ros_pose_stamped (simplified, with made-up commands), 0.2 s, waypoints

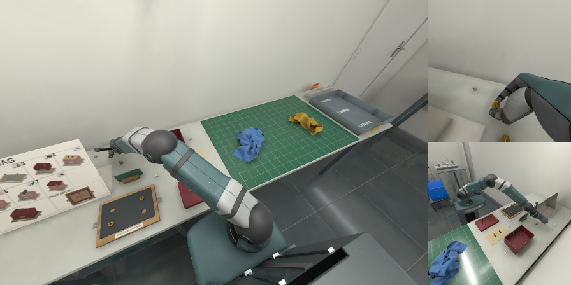R 674 497 59, 3 61 -80, 100 -4 0, 5, tips 15 33 124, 15 61 125, 7 45 64. Base. Head -23 49. Camera 12 143 712, 60 -25 -76, -39 -92 0
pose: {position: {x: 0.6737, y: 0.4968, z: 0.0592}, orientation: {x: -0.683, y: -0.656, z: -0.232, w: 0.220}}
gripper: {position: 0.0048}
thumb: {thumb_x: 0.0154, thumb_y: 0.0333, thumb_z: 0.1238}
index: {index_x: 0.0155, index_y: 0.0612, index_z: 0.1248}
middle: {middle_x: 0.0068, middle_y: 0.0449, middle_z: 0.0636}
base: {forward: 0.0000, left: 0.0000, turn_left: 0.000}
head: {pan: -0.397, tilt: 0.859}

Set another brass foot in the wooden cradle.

pose: {position: {x: 0.6285, y: 0.4747, z: 0.0734}, orientation: {x: -0.679, y: -0.661, z: -0.228, w: 0.221}}
gripper: {position: 0.0000}
thumb: {thumb_x: 0.0161, thumb_y: 0.0428, thumb_z: 0.1208}
index: {index_x: 0.0164, index_y: 0.0519, index_z: 0.1218}
middle: {middle_x: 0.0067, middle_y: 0.0453, middle_z: 0.0632}
